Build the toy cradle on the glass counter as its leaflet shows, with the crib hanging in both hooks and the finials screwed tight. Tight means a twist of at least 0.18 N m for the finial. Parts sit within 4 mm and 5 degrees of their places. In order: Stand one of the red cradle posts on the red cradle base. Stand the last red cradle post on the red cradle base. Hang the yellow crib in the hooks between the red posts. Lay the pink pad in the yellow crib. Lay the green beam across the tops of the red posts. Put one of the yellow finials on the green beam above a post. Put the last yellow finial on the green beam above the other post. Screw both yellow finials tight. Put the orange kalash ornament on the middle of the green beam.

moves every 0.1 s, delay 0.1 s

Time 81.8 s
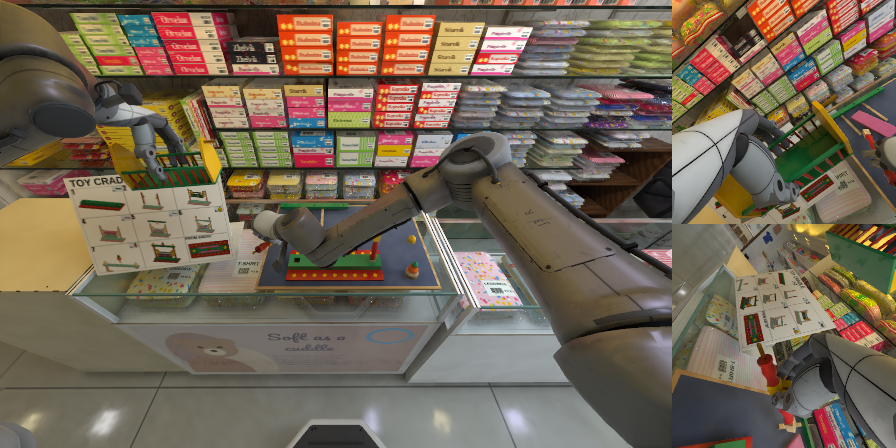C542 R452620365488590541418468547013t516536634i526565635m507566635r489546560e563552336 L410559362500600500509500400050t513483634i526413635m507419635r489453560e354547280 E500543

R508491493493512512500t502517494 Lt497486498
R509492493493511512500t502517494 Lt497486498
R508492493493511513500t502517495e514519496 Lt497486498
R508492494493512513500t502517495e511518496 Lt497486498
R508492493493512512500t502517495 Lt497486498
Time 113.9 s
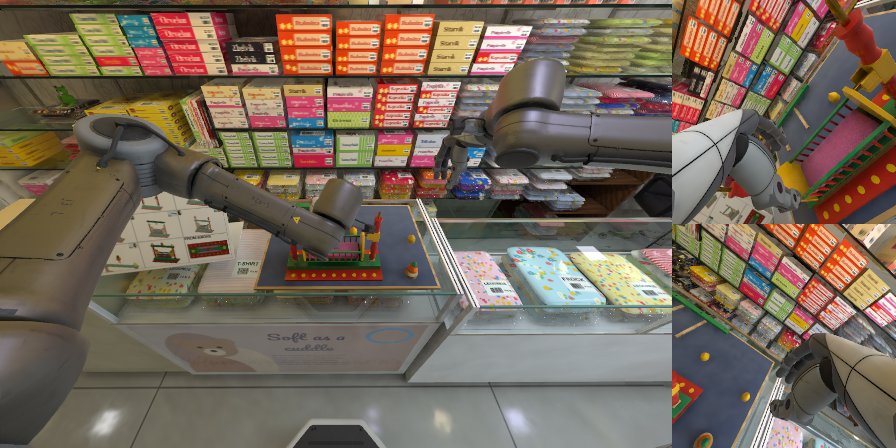C542 R566574371500600499500501600033t515526634i526575636m506575635r489544571e636525289 L486607362463593503499503400068t512491634i525407635m507407636r489456571e417536332 E500543

L494475524499500493500t502490500i500510500m500510499
L491481539499500489500t501496500i500505500m500505500
L489487548500500487500t501497500i500505500m500505500
L489491551500500486500t500497500e482508495
L489494551500500485500t500501500i500501500m500501500e485510496
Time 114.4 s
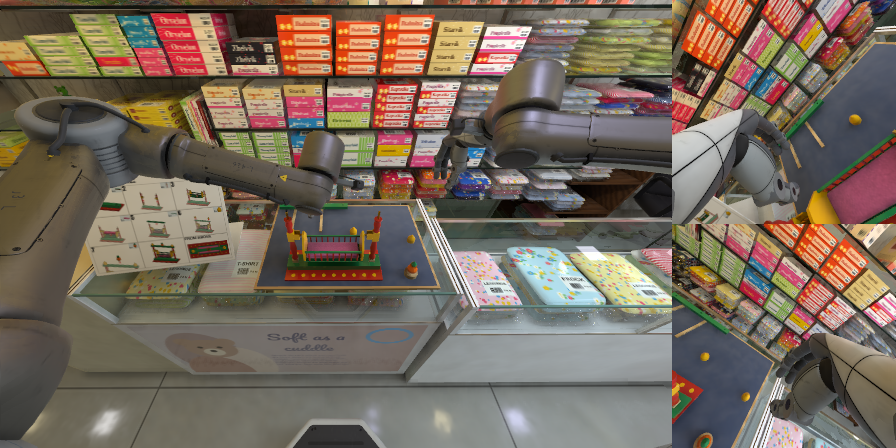C542 R566573371500600499500501600033t515526634i526575636m506575635r489544571e636525289 L483596381479598501500501400048t513482634i525418635m507418635r489456571e407534329 E500543

L489496549501500485500t500496500i500502500m500503500r500500499e488513497
L489503548501500485500t500499500i500501500m500501500r500500501e493517499
L489510548501499486500t500498500m500501500
L489518545501499487500m500499500r500500501
L491524538502500488500
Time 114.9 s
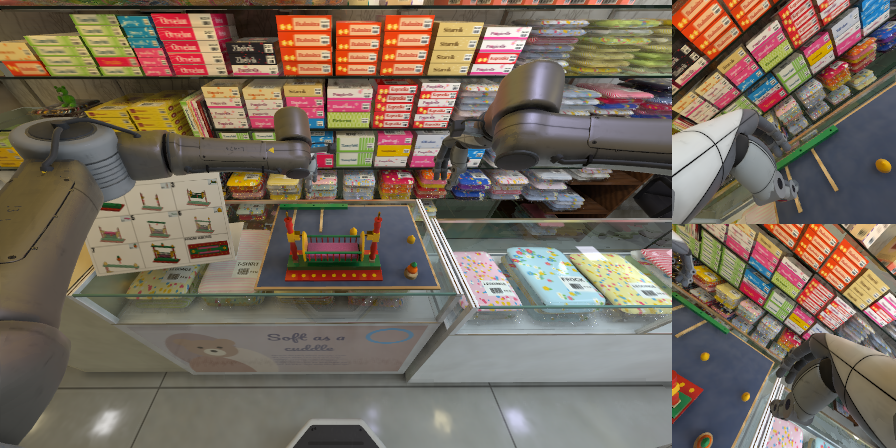C542 R566574371500600500500500600033t515526634i526575636m506575635r489544571e637525289 L479598408505600499500499400043t514479634i525420635m507420635r489456572e404543329 E500543

L492530532502500490500
L493536529501500491500
L494541528501500491500e516530505
L494544528501499492500
L494539524502499493500
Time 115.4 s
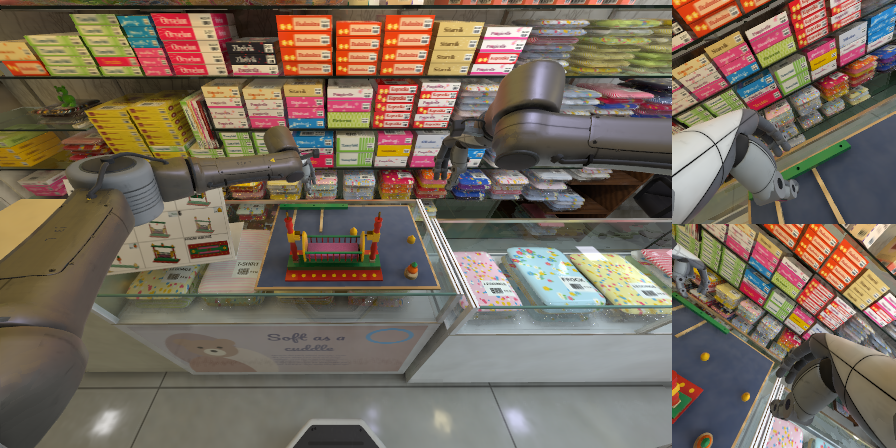C542 R566574371500600499500501600033t515526634i526575636m506575635r489544571e637525289 L477617426522597499500499400044t514479634i525420635m507419635r489456572e411558331 E500543

L495531518502499494500
L497519510
L498508503501500499500
hold
hold
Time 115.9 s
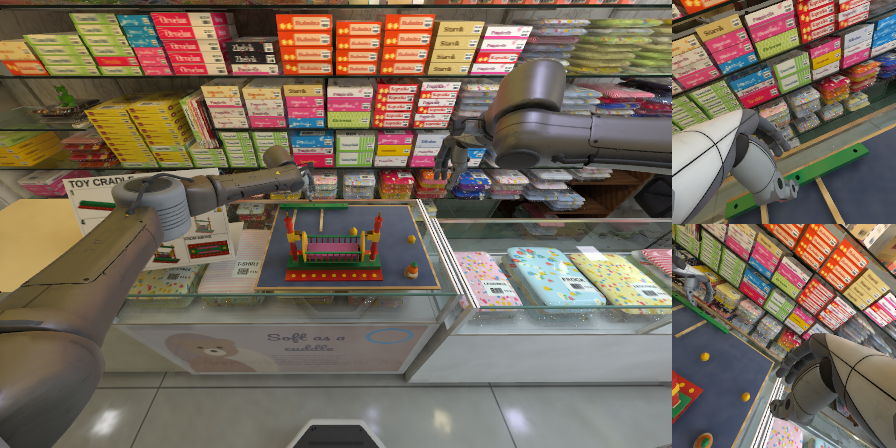C542 R566573371500600499500501600033t515526634i526575636m506575635r489544571e637525288 L476628433529596500500500400044t514479634i525420635m507419635r489456572e415565331 E500543

hold
L500513497500500499500
L501526497
L501527497
L501521497
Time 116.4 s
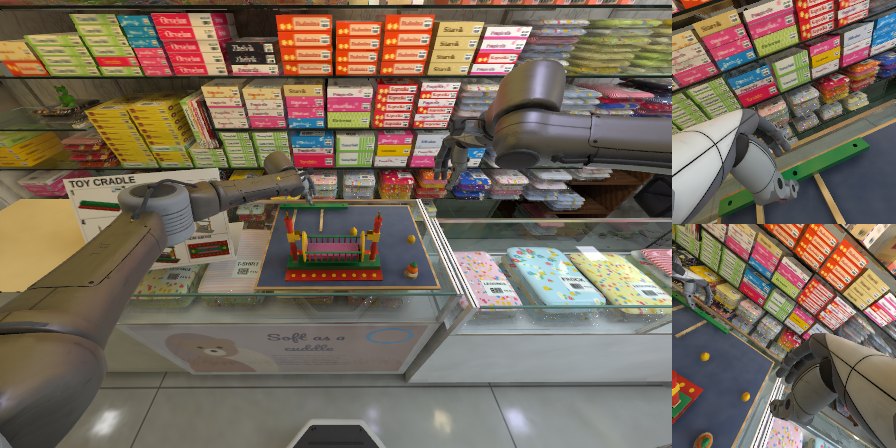C542 R566573371500600499500501600033t515526634i526575636m506575635r489544571e637525289 L476636433530595499500499400044t514479634i525420635m507419635r489456572e417570330 E500543

L500516498
L499515498501500500500e511508500
L499508498
L499501498
hold
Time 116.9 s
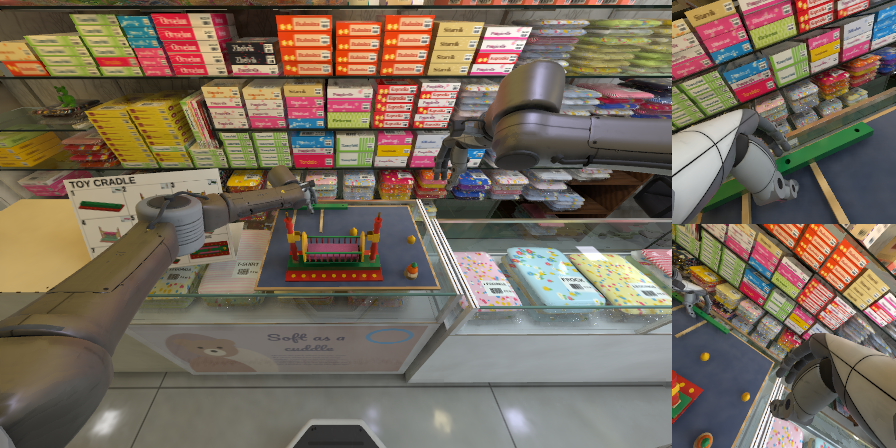C542 R566574371500600499500501600033t515526634i526575636m506575635r489544571e637525289 L476644433530595500500500400044t514479634i525420635m507419635r489456572e419574330 E500543

Lt500499500i500502500m500502500
Lt501495500i500505500m500506500
Lt501492500i500508500m500509500
Lt502490500i500510500m500510500
Lt502490500i500505500m500505500
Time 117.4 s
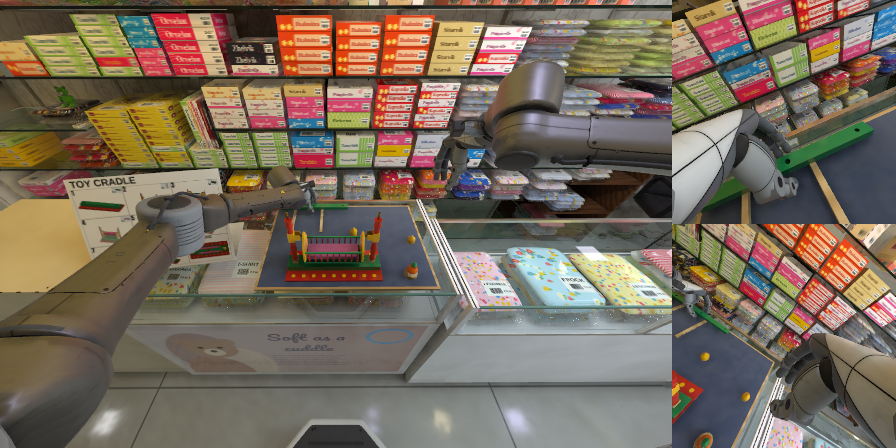C542 R566574371500600499500501600033t515526634i526575636m506575635r489544571e637525289 L476644433530595500500500400030t515473634i525427635m507427636r489456572e419574330 E500543

Lt500497500i500505500m500506500
Lt500498500i500504500
Lt500498499i500502499m500502499r500500499
Lt501490497i500503498m499503497r500500497
Lt501484495i499506498m499506497r500500497
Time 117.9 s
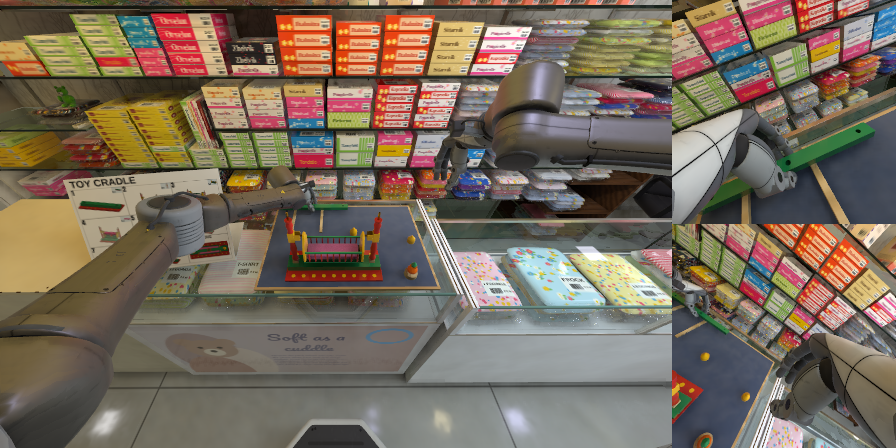C542 R566574371500600499500501600033t515526634i526575636m506575635r489544571e637525289 L476644433530595500500500400020t516468634i525432635m507432635r489456571e419574330 E500543

Lt501485495r500500497
Lt501486496i499508498m500507498r500500497
Lt501486496m500508497r500500497
Lt501486496r500500497
Lt501486496r500499497
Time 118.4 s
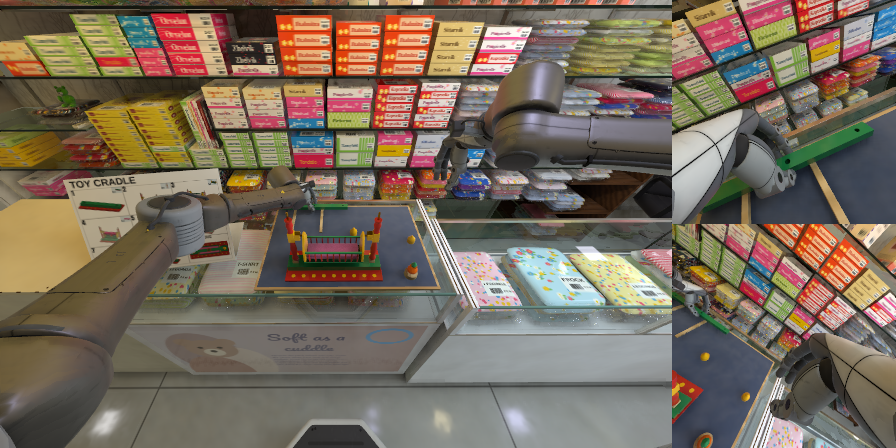C542 R566574371500600499500501600033t515526634i526575636m506575635r489544571e637525289 L476644433530595500500500400017t516466633i526432635m507432635r489456566e419574330 E500543

Lt501486496r500499497
Lt501486496r500499497
Lt501486496
Lt501486496r500499498
Lt501486496
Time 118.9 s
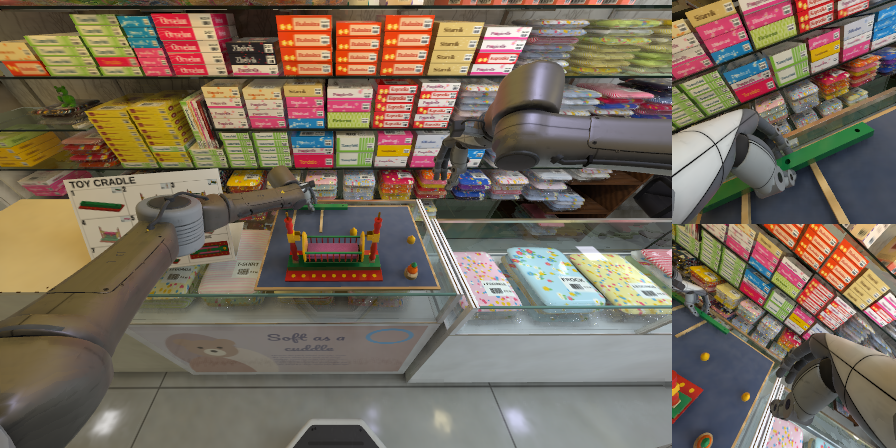C542 R566574371500600499500501600033t515526634i526575636m506575635r489544571e637525289 L476644433530595500500500400017t516466633i526433635m507433635r489455561e419574330 E500543

Lt501486496r500499499
Lt501486496
L500498497t501486496r500499500
Lt501486496
Lt501486496
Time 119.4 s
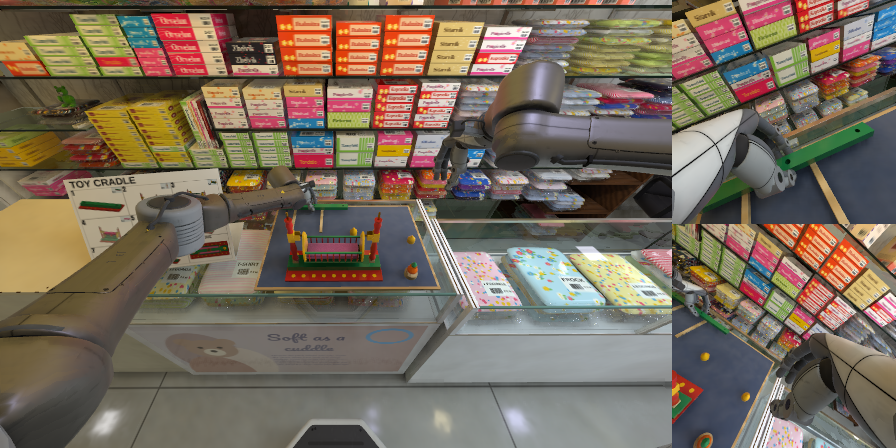C542 R566574371500600499500501600033t515526634i526575636m506575635r489544571e637525289 L476644433530595500500500400017t516466633i526433635m507433635r489453560e419574330 E500543

Lt501486496
Lt501486496
Lt501486496
Lt501486496
L499494498t501486496m500507497
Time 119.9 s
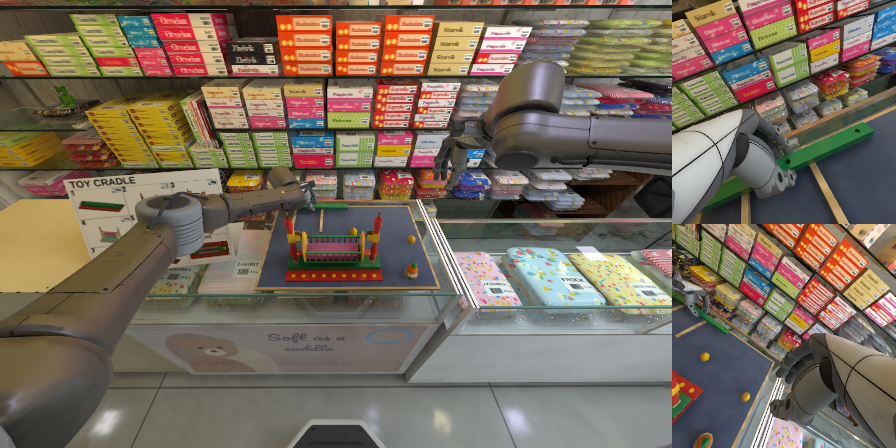C542 R566574371500600499500501600033t515526634i526575636m506575635r489544571e637525289 L476644433530595500500500400017t516466633i526433635m507433635r489453560e419574330 E500543

L499487498t500486496
L499477497t500486496
L499467496t500486496
L501459492t501485496
L503455487t501485496
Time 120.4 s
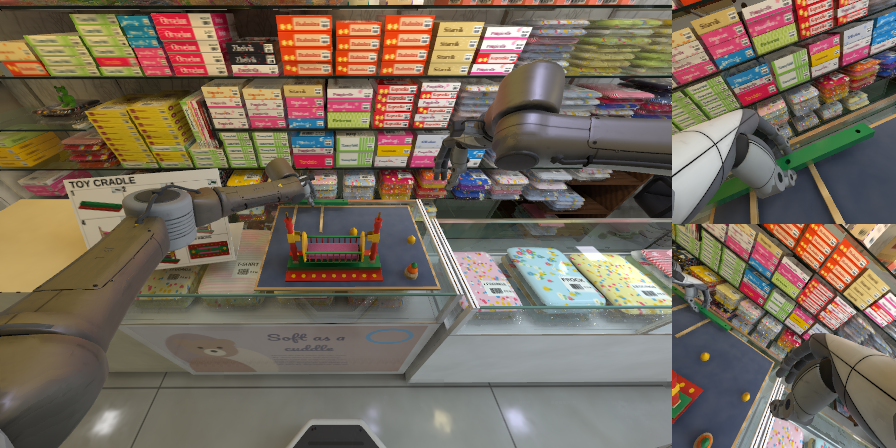C542 R566574371500600499500501600033t515526634i526575636m506575635r489544571e637525288 L476632432530595501500501400017t516466633i526433635m507433635r489453560e413567330 E500543

L504452482t501486496e484472500
L504452479t501486495e484470499
L505451478t501486495e485472496
L505451479t501486496e489474497
L505452479t501486496e490474498
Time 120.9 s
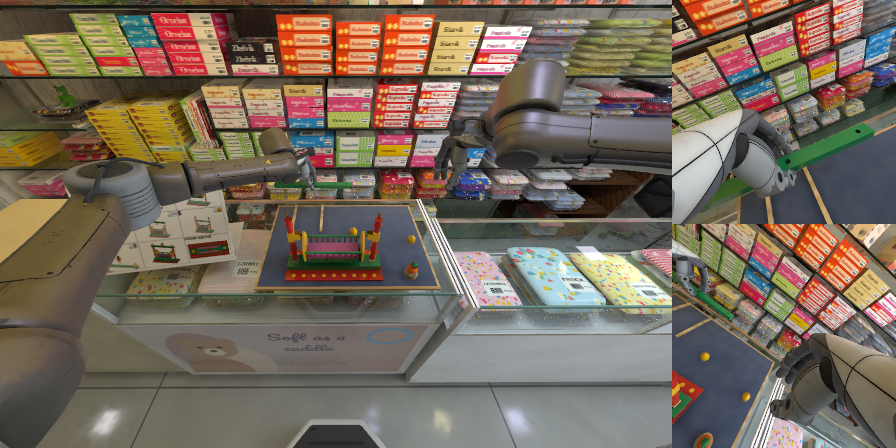C542 R566574371500600499500501600033t515526634i526575636m506575635r489544571e637525289 L479607422530595502500501400017t516466633i526433635m507433635r489453560e403552328 E500543

L506456477499500500500t501486496e493477497
L506459476t501485496e493476496
L507466474t501486496
L508470469t501486496
L510475461t501486496
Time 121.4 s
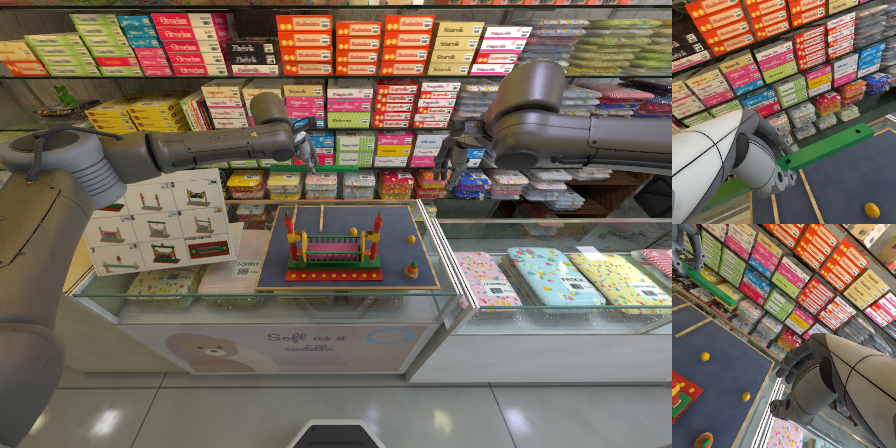C542 R566574371500600499500501600033t515526634i526575636m506575635r489544571e637525289 L483585410530595502501502400017t516466634i526433635m507433635r489453560e397539325 E500543

L512483454t501485496
L514493451499500500500t501485496e492494495
L514499451t501485496e493498496
L515503450t501485495e494500497
L515507449499500500500t501485495e497502499
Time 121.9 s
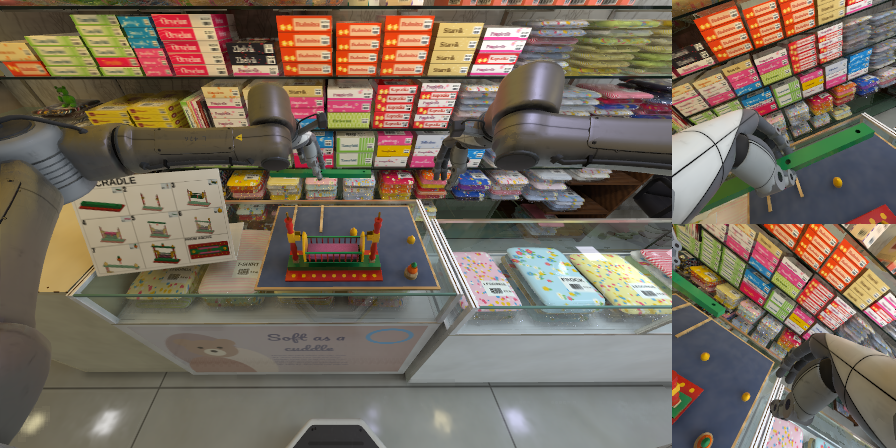C542 R566574371500600499500501600033t515526634i526575636m506575635r489544571e637525289 L490579385530595502501502400017t516466634i526433635m507433635r489453560e391537322 E500543

L514509449500500500500t501485495e501505501
L513509454t501486495e502504502
L510508465t501486495
L506505478t501486496
L502502490t501486496
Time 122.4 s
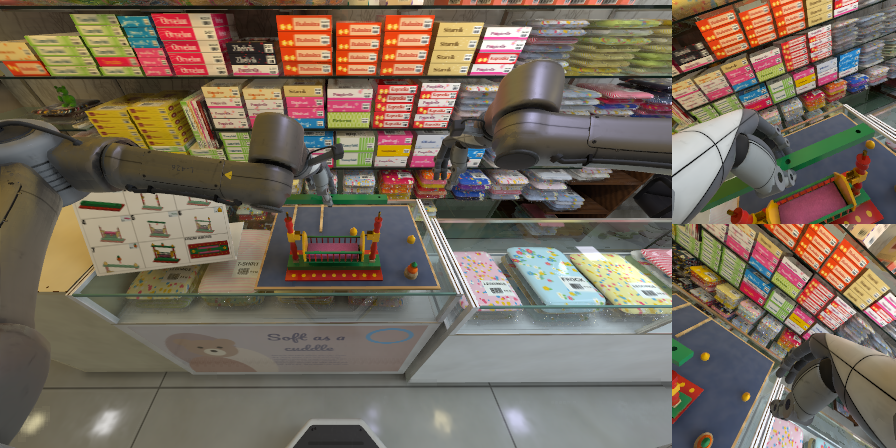C542 R566574371500600499500501600033t515526634i526575636m506575635r489544571e636525289 L496583363530595503502503400017t516466633i526433635m507433635r489453560e392538322 E500543

Lt501486496
Lt501485496
Lt501485496
Lt501485496
Lt501485496
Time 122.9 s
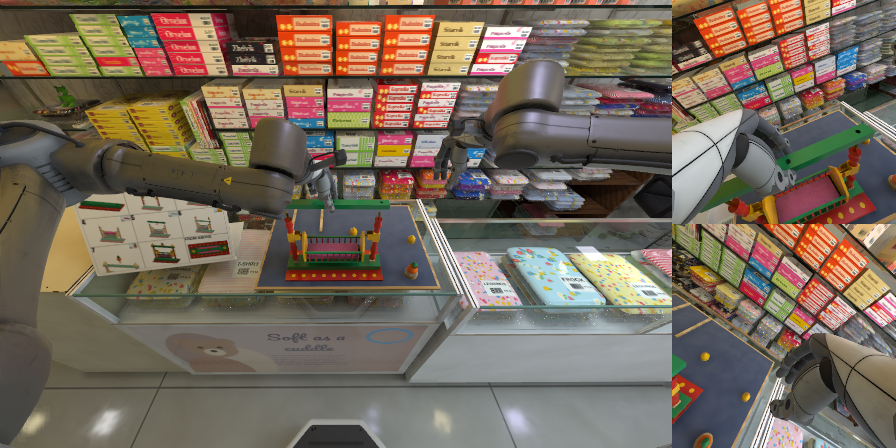C542 R566574371500600499500501600033t515526634i526575636m506575635r489544571e637525289 L497584361530595502501502400017t516466634i526433635m507433635r489453560e392538322 E500543

L500500499t501485495
Lt501485495
Lt501485495
Lt501486496
Lt501486496
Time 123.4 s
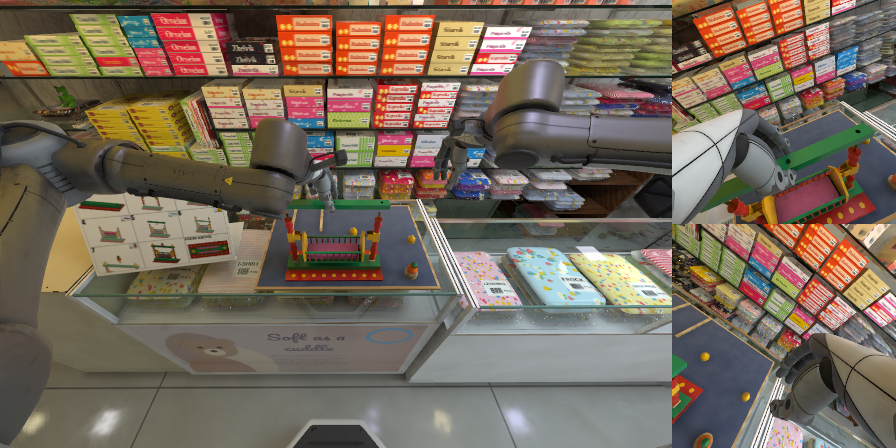C542 R566574371500600499500501600033t515526634i526575636m506575635r489544571e636525289 L497584361530595502501502400017t516466634i526433635m507433635r489453560e392538323 E500543

Lt501486496
Lt501485496
Lt501485496
L499500499498500501500t501485495
L500502500496500503500t501485495
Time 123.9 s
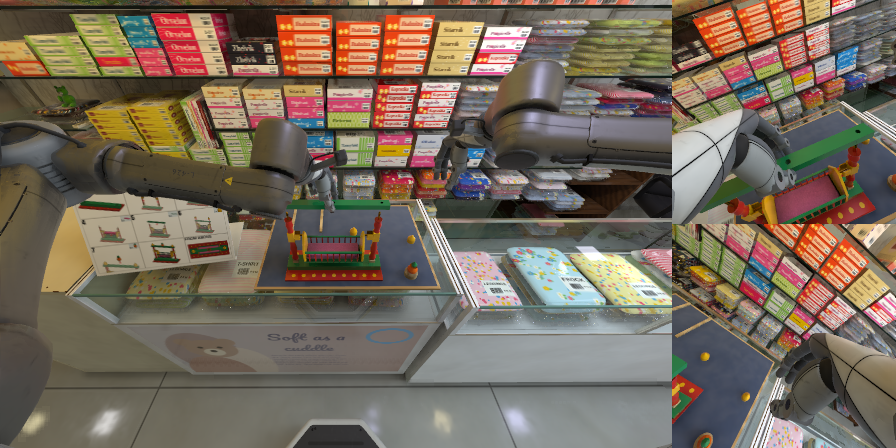C542 R566574371500600499500501600033t515526634i526575636m506575635r489544571e637525289 L497584361530595502501501400017t516466634i526433635m507433635r489453560e393538323 E500543

L500502500496500503500t501485495
L500502500496500503500t501486495i498508497
L499503499t501486496
L499503499499500501500t501485496m499506498
L499503499t501485496i499508498
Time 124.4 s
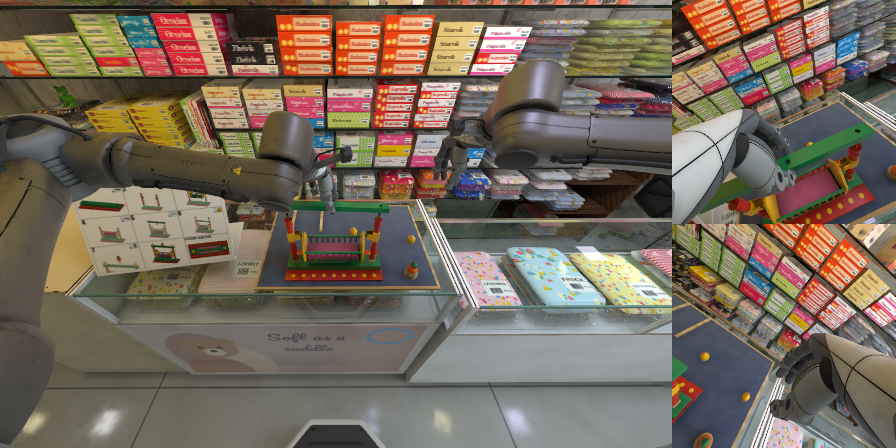C542 R566574371500600499500501600033t515526634i526575636m506575635r489544571e636525289 L497586362525597495501495400017t516466634i525433635m507433635r489453560e395537324 E500543

L499503499t501485495
Lt501485496
Lt501486495m500507497
Lt501486495
L499499498t501486495
